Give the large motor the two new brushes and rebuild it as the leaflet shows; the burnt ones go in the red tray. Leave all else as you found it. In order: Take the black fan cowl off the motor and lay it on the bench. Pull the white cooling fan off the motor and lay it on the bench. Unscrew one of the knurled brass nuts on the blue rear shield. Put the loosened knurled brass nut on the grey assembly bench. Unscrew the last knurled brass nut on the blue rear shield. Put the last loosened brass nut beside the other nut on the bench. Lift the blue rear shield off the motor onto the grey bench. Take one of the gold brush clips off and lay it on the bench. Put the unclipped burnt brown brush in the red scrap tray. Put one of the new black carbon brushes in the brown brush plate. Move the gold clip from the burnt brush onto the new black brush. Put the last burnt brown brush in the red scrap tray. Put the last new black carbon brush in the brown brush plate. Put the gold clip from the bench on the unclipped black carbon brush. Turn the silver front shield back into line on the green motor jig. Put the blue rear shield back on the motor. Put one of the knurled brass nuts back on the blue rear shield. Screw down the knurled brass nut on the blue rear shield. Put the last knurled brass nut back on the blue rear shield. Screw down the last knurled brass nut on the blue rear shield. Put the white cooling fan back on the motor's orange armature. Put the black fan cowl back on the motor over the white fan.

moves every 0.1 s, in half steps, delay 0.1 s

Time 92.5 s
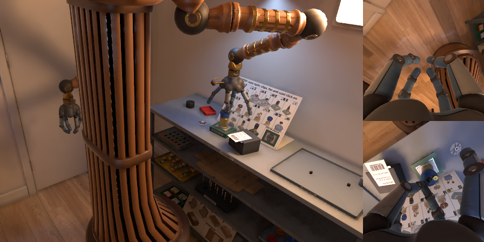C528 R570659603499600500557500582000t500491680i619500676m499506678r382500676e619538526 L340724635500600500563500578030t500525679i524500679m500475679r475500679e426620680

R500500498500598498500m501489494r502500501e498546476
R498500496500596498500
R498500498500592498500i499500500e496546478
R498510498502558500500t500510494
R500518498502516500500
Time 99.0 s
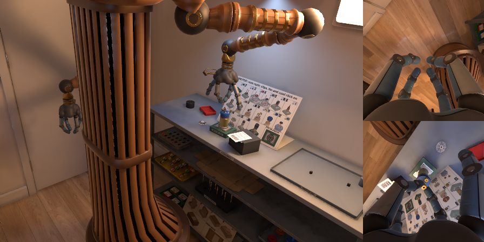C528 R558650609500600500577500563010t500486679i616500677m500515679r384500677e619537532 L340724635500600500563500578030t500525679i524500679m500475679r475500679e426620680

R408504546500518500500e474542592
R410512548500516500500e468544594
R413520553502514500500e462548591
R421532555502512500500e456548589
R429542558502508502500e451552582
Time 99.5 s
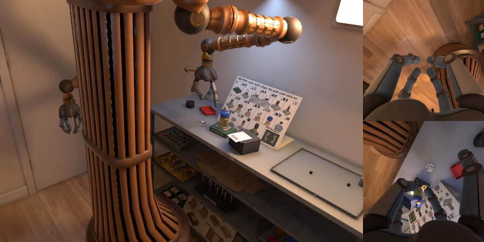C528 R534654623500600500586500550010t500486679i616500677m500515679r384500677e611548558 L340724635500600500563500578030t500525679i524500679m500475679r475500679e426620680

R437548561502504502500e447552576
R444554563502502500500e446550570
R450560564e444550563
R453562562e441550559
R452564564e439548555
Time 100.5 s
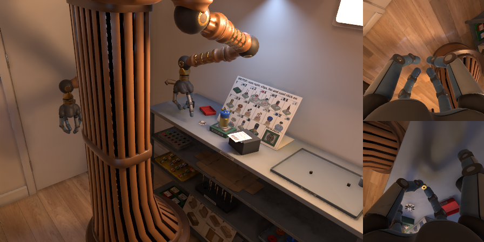C528 R507688656500600499588500547010t500486679i616500677m500515679r384500677e580574593 L340724635500600500563500578030t500525679i524500679m500475679r475500679e426619680

R502536500
R502520496t500506496m499490494
hold
R500500498t500504498m499494497
Rt500501500m501499500
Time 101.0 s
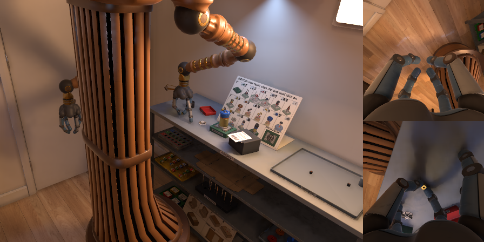C528 R508695656500600500588500548010t500486678i616500677m500515678r384500677e577579592 L340724635500600500563500578030t500525679i524500679m500475679r475500679e426620680

Rt500499500m501501500
R500498498500502500500t500499500m501502500
Rt500498500m500502500
Rt500498500m500503500
Rt500492500i510500495m500507500r490500495
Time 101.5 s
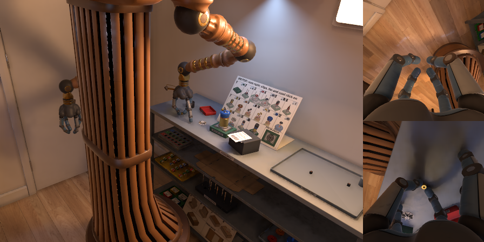C528 R508695656500600500588500547015t500483679i616500677m500518679r384500677e577579592 L340724635500600500563500578030t500525679i524500679m500475679r475500679e426620680

Ri517500491r483500491
Ri519500489r478500486
Rt500498500i516500489r482500487
Ri512500490r488500490
Ri510500492r492500494
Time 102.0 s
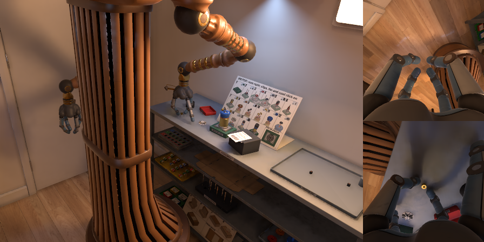C528 R508695656500600500588500547029t500476679i637500665m500524679r360500663e577579592 L340724635500600500563500578030t500525679i524500679m500475679r475500679e426620680

hold
Rr498500498
Ri501500499
R500492496r499500499
R500474496
R507456493t500504500m500496500e516474499
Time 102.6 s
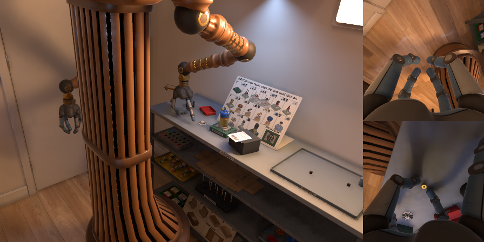C528 R508694656500600500588500547029t500476679i645500659m500524679r355500658e577579592 L340724635500600500563500578030t500525679i524500679m500475679r475500679e426620680

R522442482t500503498i501500499m500495498r502500502e533464489
R539438467t500501500i502500498m500499500r500500501e548460474
R554442452t500502499i502500498m500498499e560458459
R563446441t500504499i500499500m500494498r503500502e565460445
R568448438t500499500i502500498m500501500r501500500e563460439
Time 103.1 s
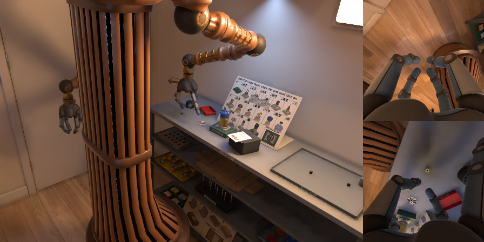C528 R515680650500600501588500547023t500478678i644500660m500521678r354500657e588569586 L340724635500600500563500578030t500525679i524500679m500475679r475500679e426620680

R569448440t500501500i501500499m500497499r499500499e560458437
R569448442t500499501i503500497m500502501r495500495e556458435
R569450440t500503499i502500498m500496499r496500497e552454432
R569450440498498500500t500499501i505500496m500502502r495500496e550448428
R570452438498496500500e545450426
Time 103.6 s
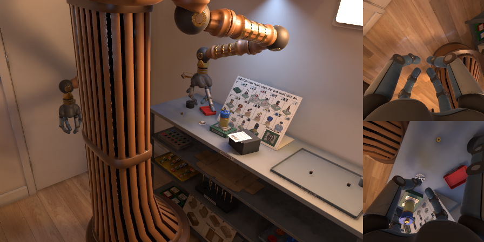C528 R534666634500600501588500547019t500480678i642500661m500518677r358500662e605557567 L340724635500600500563500578030t500525679i524500679m500475679r475500679e426620680

R572458436498492500500i503500497e541450421
R576464434498488500500r498500498e537452415
R576472434498484500500e531454414
R576478434498480500500e525454416
R574484436498478500500r497500497e519458419
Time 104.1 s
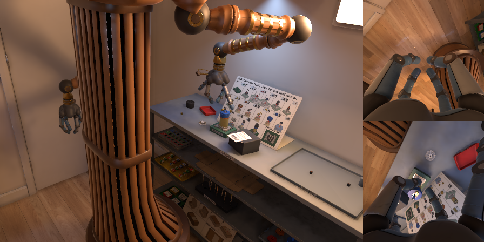C528 R554655617500600501583500555022t500479679i646500658m500520679r356500659e616544543 L340724635500600500563500578030t500525679i524500679m500475679r475500679e426620680

R563492443498478500500e514464429
R548496458500482500500e506472452
R528498472500488500500
R511498487
hold
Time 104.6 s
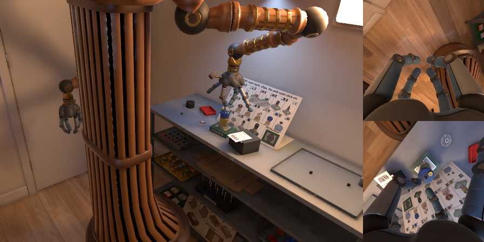C528 R569653604499600501572500570022t500479679i646500658m500520679r356500660e619535525 L340724635500600500563500578030t500525679i524500679m500475679r475500679e426620680

R500500500
hold
hold
hold
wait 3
R498500500500506500500
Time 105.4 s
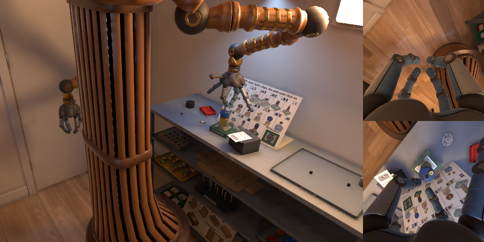C528 R569653603499600500572500570022t500479679i646500658m500520679r356500660e619534525 L340724635500600500563500578030t500525679i524500679m500475679r475500679e426620680

R496502502500514500500
R492506503500524500500
R490508505500532500500
R489510507500536500500e497526512
R491510509500538498500e497526514
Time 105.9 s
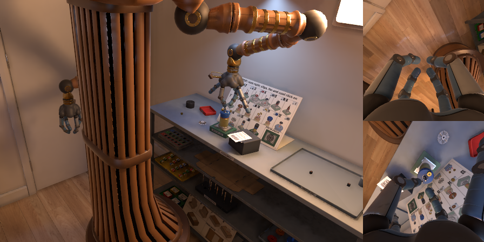C528 R568654605499600500583501556022t500479679i646500658m500520679r356500660e619539526 L340724635500600500563500578030t500525679i524500679m500475679r475500679e426620680

R489510509500538498500e497530510
R487508507502536500500e498526504
R487510507502536500500e498526504
R489510507500536500500
R489508507500534500500
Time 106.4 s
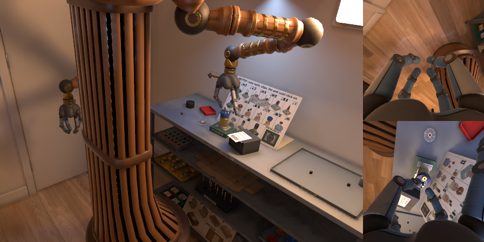C528 R565657608500600500597500523022t500479679i646500658m500520679r356500660e619546528 L340724635500600500563500578030t500525679i524500679m500475679r475500679e426620680

R492508505500532500500
R494510503500522500500
R496514502502514500500
R498518498e497508506
R498520496e497506508
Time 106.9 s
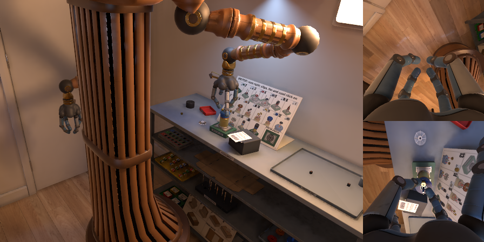C528 R563660610500600500600500498022t500479679i646500658m500520679r356500660e618553529 L340724635500600500563500578030t500525679i524500679m500475679r475500679e426620680

R500512498e498508504
Rm500501500e498506500
R498502496500500500500t500505500m500496501r498500498
Rm500496501
Rt500506500m500501501
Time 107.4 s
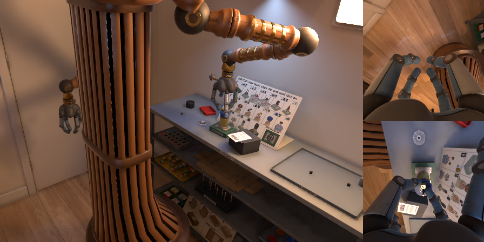C528 R563663610500600500600500497019t500480679i646500658m500519678r356500660e617554530 L340724635500600500563500578030t500525679i524500679m500475679r475500679e426619680

Rt500502499m500498499
Rt500506496i498500502m500491495r498500498
Rt500512492i492500506m500481489r502500501
Rt500518488m500474483r505500504
Rt500518489i492500506r507500505
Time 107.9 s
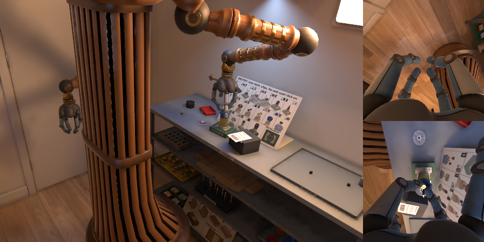C528 R563663610500600500600500497010t500485678i643500660m500514677r359500662e617554530 L340724635500600500563500578030t500525679i524500679m500475679r475500679e426620680

R500500498i492500506r505500504
Ri492500505r503500502
Rt500516490i492500505r501500500
Ri492500505
Ri492500505r504500502
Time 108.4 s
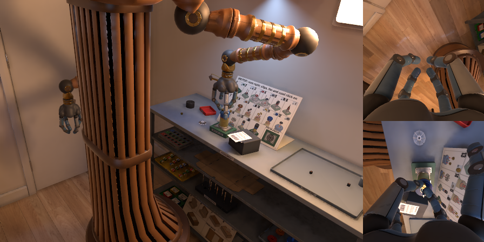C528 R563663610500600500600500497008t500486677i630500669m500513677r370500670e617554530 L340724635500600500563500578030t500525679i524500679m500475679r475500679e426620680

R500502498500476500500i492500504r507500504
R500502498500434500500i491500504r508500504e502470520
R500502498500406500500
R500500498500398500500i496500502r505500503e501448532
R500500496500398500500m503476484r506500502
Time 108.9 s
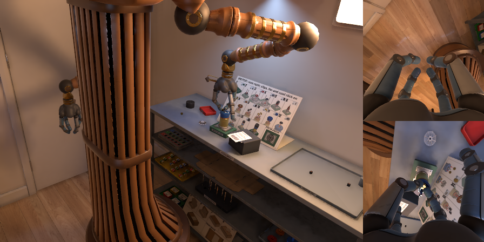C528 R563663610500600500592500538007t500486677i618500676m498513677r379500675e618548533 L340724635500600500563500578030t500525679i524500679m500475679r475500679e426620680

R500502496500400500500e497452532
R500502496500402500500
R500502496500402500500e495458534
R500502496500406500500t500513492m503482489
R500502496498438500500t500505497m501493496
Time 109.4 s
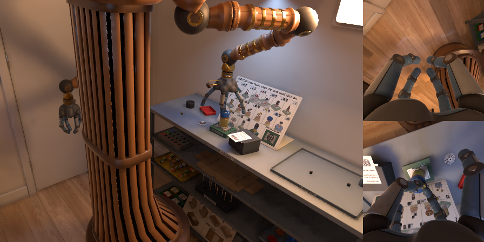C528 R563663610500600501523499597006t500486677i616500676m498512676r385500677e617535541 L340724635500600500563500578030t500525679i524500679m500475679r475500679e426620680

Rt500499500m500501500
R502502496500496500500t500499500m500501500
Rt500498500m500501500
Rt500498500m500501500
R500502498t500498500i502500499m500501500r498500499
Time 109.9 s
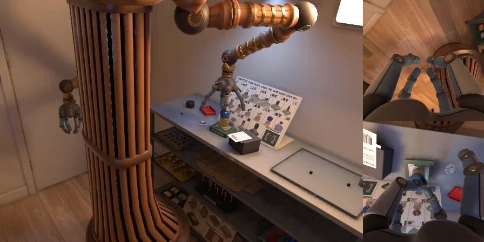C528 R563663610500600500495500600011t500484678i616500676m498515677r385500677e616532544 L340724635500600500563500578030t500525679i524500679m500475679r475500679e426620680

Rt500498500m500501499
R500498498
R500486496t500498501e498486504
R498474496t500498501
R498478498t500499500i502500499r498500499
R498490498i510500495m500501501r490500495
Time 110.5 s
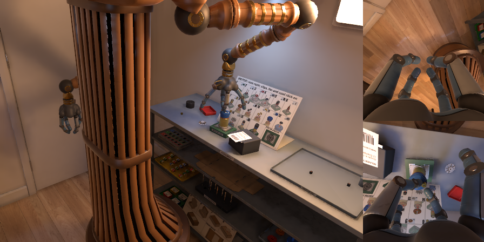C528 R563661610500600500496500600015t500482678i617500676m498516676r383500676e616529544 L340724635500600500563500578030t500525679i524500679m500475679r475500679e426620680

Rt500499501i518500490m501503502r482500490
Ri519500488m501503502r484500491
R502500498500504500500t500500501i519500487m501502502r480500486
R500500498500538500500t500504500m501498501
R500498496500576500500t500505500m501496500e506530480
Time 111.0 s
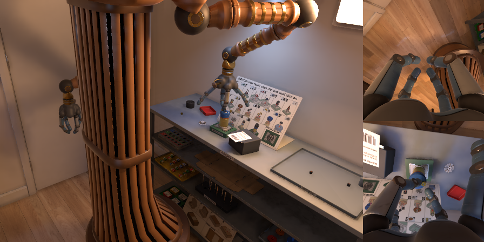C528 R563659610500600500497500600019t500480679i639500663m499519678r363500664e616529543 L340724635500600500563500578030t500525679i524500679m500475679r475500679e426620680

R500500496500594500500t500505500m500495500
R500500498502596500500t500504500m500495500e506540472
R498500496502596500500t500505500m500495500
R498498498500596500500t500505500m500495500e502542478
R500500498500596500500t500505500m500495500
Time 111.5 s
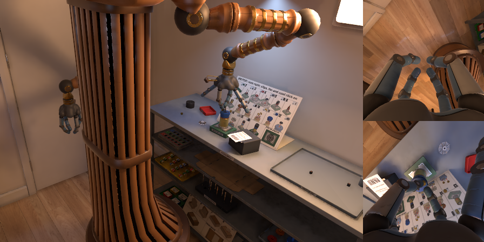C528 R563659610500600500572500569006t500488679i646500658m500513679r354500657e618539536 L340724635500600500563500578030t500525679i524500679m500475679r475500679e426620680

R500500498500596500500t500505500m500495500e500544476
R498502496500588500500t500502499m500496498r500500501
R500510496500552498500t500506497i497500503m500491495r504500504
R498518496502506498500t500509495i493500506m500486492r507500506e498512504
R498512498502452500500t500509495i493500506r509500508e501480516
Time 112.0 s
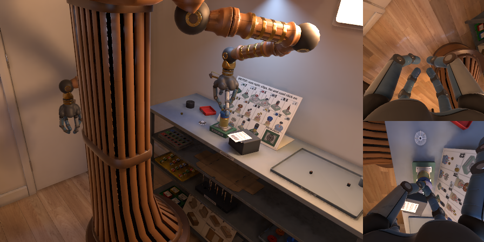C528 R563660610500600500600500498000t500493679i645500658m500509679r354500658e618550530 L340724635500600500563500578030t500525679i524500679m500475679r475500679e426620680

R500510498500414500500i492500506r508500506e500464528
R500510498498400500500i492500506r508500506e499456534
R500510496500400500500i492500506r508500506e497456532
R498510496500400500500i492500505r508500505e497458530
R500510496500400500500i493500505r506500504e495462530
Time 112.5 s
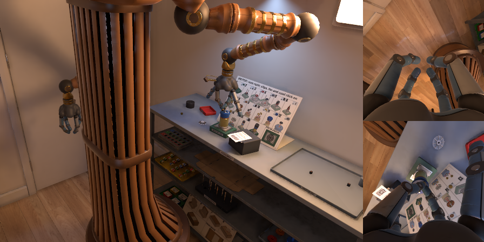C528 R563661610500600500578500563000t500494678i633500668m499508679r367500668e618540537 L340724635500600500563500578030t500525679i524500679m500475679r475500679e426619680

R500510496498400502500i494500503e493464532
R500510496498402502500i496500503r504500502e491466533
R500504496500420500500i499500501r503500502e492474525
R500494496500458500500i498500501r503500501
R500488496500506500500i503500498r503500501
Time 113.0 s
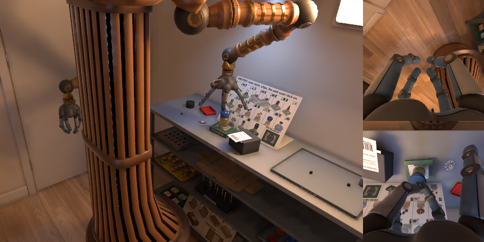C528 R563661610500600500501500600000t500493679i626500673m499508679r375500673e616529544 L340724635500600500563500578030t500525679i524500679m500475679r475500679e426620680

R498490496500556500500i503500498r502500501e505514484
R498496496500588500500i500500499r504500502e508528477
R500500496500596500500i499500500r504500502
R498500498500596500500i497500501r503500501e506542474
R500498498500598500500i494500503r502500501
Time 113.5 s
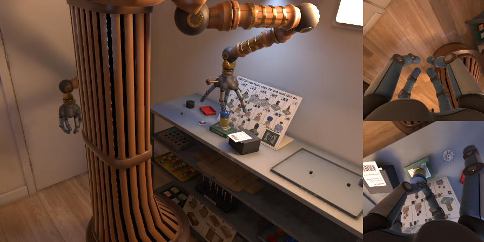C528 R563659610500600500550500586000t500493678i625500673m500508679r380500676e617534539 L340724635500600500563500578030t500525679i524500679m500475679r475500679e426620680

R500500498500598498500r503500501e504540476
R498500496500596498500i494500503
R498500498502596500500i496500502e500544474
R500508498502570500500i497500501
R500516496500530498500i497500501
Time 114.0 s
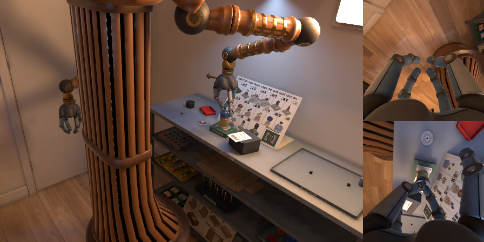C528 R563659610500600500599500511000t500493678i618500676m500508679r384500677e618546532 L340724635500600500563500578030t500525679i524500679m500475679r475500679e426620680

R500516496500480498500
R498510498500434500500e500470524
R498510498500408500500e499460530
R498510496500400502500e497460530
R500510496500400502500e495462530
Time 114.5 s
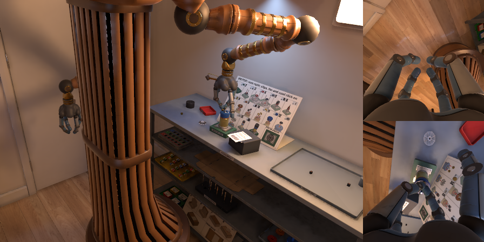C528 R563661610501600500593499537000t500493678i615500677m499508679r384500677e618543535 L340724635500600500563500578030t500525679i524500679m500475679r475500679e426620680

R500510496500400500500e493464534
R498510496500400500500e493466532
R500510496500402500500e491464533
R500508496500404500500e489468533
R500500496498434500500e492476523
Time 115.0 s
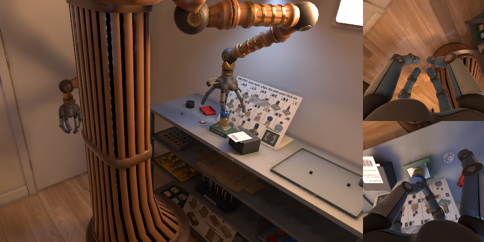C528 R563661610500600501525499597000t500493678i615500677m499508679r384500677e616530543 L340724635500600500563500578030t500525679i524500679m500475679r475500679e426619680

R500490496
R500488496500528502500
R498492496502572502500e506524478
R498498496500592500500e508534477
R498500496500596500500e506538478
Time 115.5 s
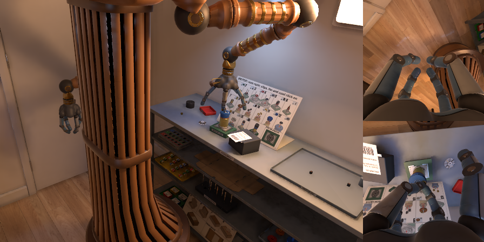C528 R563659610499600500523500597000t500493679i615500677m500508679r384500677e616529543 L340724635500600500563500578030t500525679i524500679m500475679r475500679e426620680

R500500498500598500500
R500500498500598498500e504542478
R500500498500598498500
R498500496502596500500e502542474
R500502496502590500500
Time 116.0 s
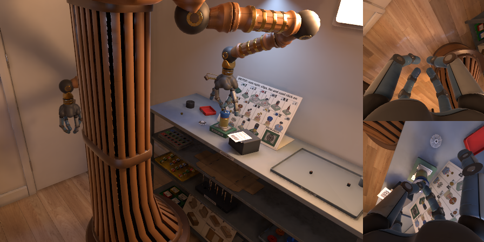C528 R563659610500600500592500539000t500493679i615500677m500508679r384500677e618540536 L340724635500600500563500578030t500525679i524500679m500475679r475500679e426619680

R500510498500554500500
R500518498500512500500
R498512498500460500500e498486518
R498510496500420500500e497466530
R498510496500404500500e497458532
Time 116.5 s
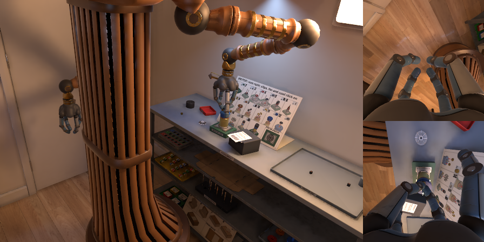C528 R563661610500600500599500510000t500493679i615500677m499508679r384500677e618545534 L340724635500600500563500578030t500525679i524500679m500475679r475500679e426620680

R498510496500400500500e495460534
R498510496500400500500e495460532
R500510496500400502500e493464530
R500510496500400502500e491466531
R500510496500402500500e491466531
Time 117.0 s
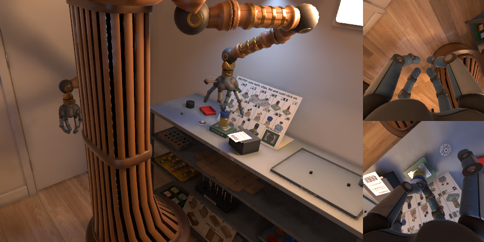C528 R563661610500600500552500585000t500493679i615500677m499508679r384500677e617533542 L340724635500600500563500578030t500525679i524500679m500475679r475500679e426620680

R500506496500414500500e489474529
R500496496500450500500
R500490496500484500500
R498490496
R498494496
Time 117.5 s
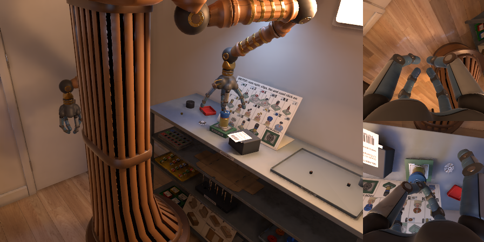C528 R563660610500600500496500600000t500493679i615500677m500508679r384500677e615525546 L340724635500600500563500578030t500525679i524500679m500475679r475500679e426620680

hold
hold
R500498498500540500500e503516492
R500500496500582500500e508528481
R500500496500596500500
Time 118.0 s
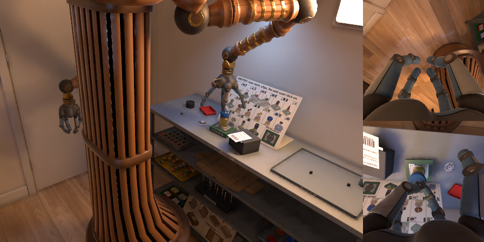C528 R563659610500600500508500600000t500493679i615500677m500508679r384500677e616526545 L340724635500600500563500578030t500525679i524500679m500475679r475500679e426620680

R500500498500596500500e508542475
R500500496500598500500e508538475
R498498498502598500500
R498500498502596500500e504544472
R500500496500596500500
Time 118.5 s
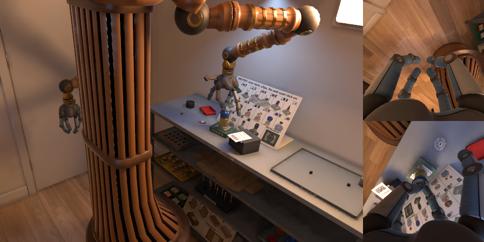C528 R563659610500600500585500553000t500493679i615500677m500508679r384500677e618537538 L340724635500600500563500578030t500525679i524500679m500475679r475500679e426620680

R500502496500584498500e502538480
R500514498500548498500
R498518498500502500500
R498512498500450500500e498484518
R498510498500414500500e497464530
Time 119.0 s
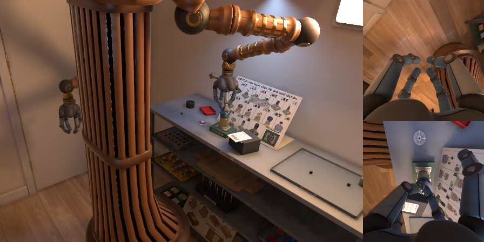C528 R563661610500600500600500500000t500493679i615500677m499508679r384500677e618545534 L340724635500600500563500578030t500525679i524500679m500475679r475500679e426620680

R498510496500402500500e495460534
R500510496500402502500e495460530
R500510496500400502500e493464530
R500510496500400500500e491470531
R498510496500400500500e491468531
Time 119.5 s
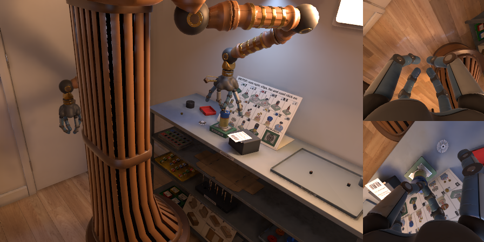C528 R563661610500600500564500577000t500493679i615500677m499508679r384500677e617533541 L340724635500600500563500578030t500525679i524500679m500475679r475500679e426620680

R500510496500400500500e489468533
R500504496500420500500e490472527
R500494496500460500500
R500488496500506500500
R498490496500556500500e505514486
